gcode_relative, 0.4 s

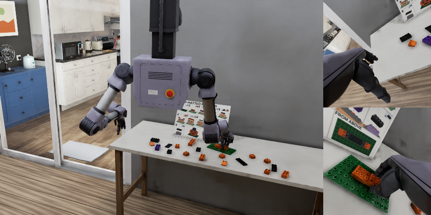R 490 -378 31, 2 2 -100, 89 -45 1, 25, tips 16 26 124, 22 66 125, 5 66 124, -12 43 56, -28 40 51. L 330 350 147, 0 0 -100, -100 0 0, 96, tips 15 12 123, 26 -105 124, 5 -106 125, -16 -106 122, -40 -102 103. Base. Camera -1531 -265 929, 94 17 -30, 18 -98 2

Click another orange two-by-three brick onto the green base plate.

T1 G91 G1 X-4.9 Y1.0 Z-12.6 A0.0 B0.7 C0.0 S10.6
